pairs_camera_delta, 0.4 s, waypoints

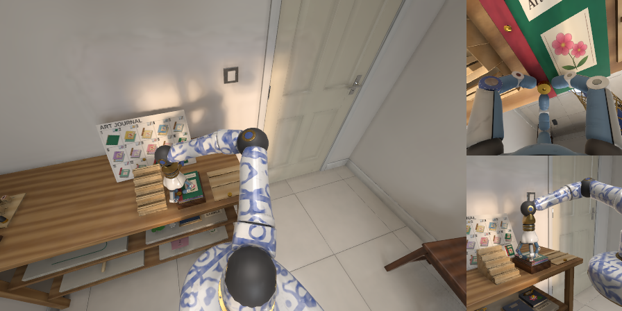R -246 178 849, 0 71 70, 78 44 -44, 28, tips 0 -22 132, 19 11 133, -19 11 133. Base. Camera 1601, 0 -71 -70

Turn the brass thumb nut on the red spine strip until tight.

position x=+0 y=+0 z=+0 rotation rx=+0.0 ry=+3.1 rz=+3.0 grip=-10 thumb thumb_x=+0 thumb_y=+5 thumb_z=+0 index index_x=-4 index_y=-2 index_z=+0 middle middle_x=+5 middle_y=-2 middle_z=+0 | base forward=+0 left=+0 turn_left=+0.0
